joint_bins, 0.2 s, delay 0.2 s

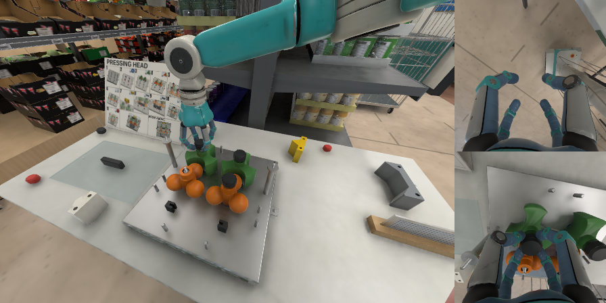R joints 67 26 -79 71 75 -75 -131, 494 -108 947, -1 0 -100, -99 -17 1, 29, tips 0 -20 123, 21 0 122, 0 22 123, -21 0 123. L joints 21 96 -49 132 -106 63 0, 272 421 1014, 1 0 -100, 67 -74 1, 54, tips 0 34 123, 33 0 123, 0 -34 123, -33 0 123. Torso joints 621. Base. Head -25 42. Camera 152 -35 1222, 67 -31 -67, -42 -91 0

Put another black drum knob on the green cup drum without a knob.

128 128 128 128 128 128 128 28 128 128 128 128 128 128 128 128 128 128 128 128 128 128 128 128 128 128 128 109 128 128 128 128 128 128 128 128 128 128 128 128 128 128 128 128 128 128
